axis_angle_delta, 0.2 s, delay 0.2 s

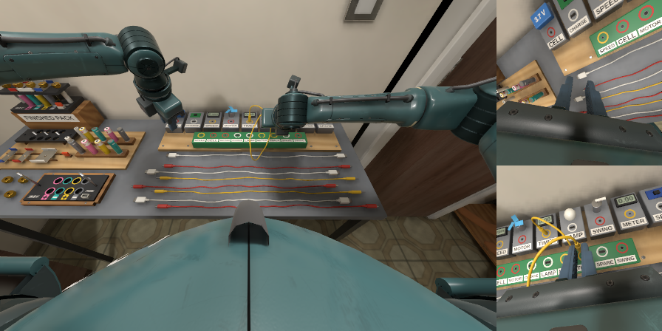R 564 -90 103, 71 0 -70, 0 -100 -1, 9. L 509 227 147, 29 19 -94, -61 -72 -33, 23. Base. Head 0 52. Camera 104 1 464, 62 0 -79, 0 -100 0

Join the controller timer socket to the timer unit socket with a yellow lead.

right position: 0.0 0.0 -1.0; rotation: 0.57 -0.55 0.61 0.1; gripper: 0.0
left position: -0.7 2.3 0.3; rotation: 0.60 0.60 -0.53 6.5
base: 0.0 0.0 0.0
